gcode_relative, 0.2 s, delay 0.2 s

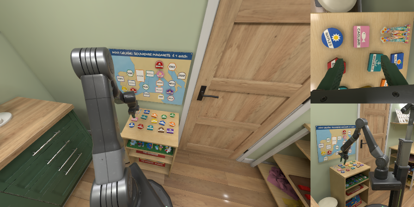R 482 -324 116, 22 -16 -96, 65 -71 27, 62. Base. Head -40 40. Camera -103 -56 742, 59 -49 -64, -64 -77 0

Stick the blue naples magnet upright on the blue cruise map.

G91 G1 X-2.7 Y19.4 Z-25.2 A3.3 B4.9 C0.1 S61.6
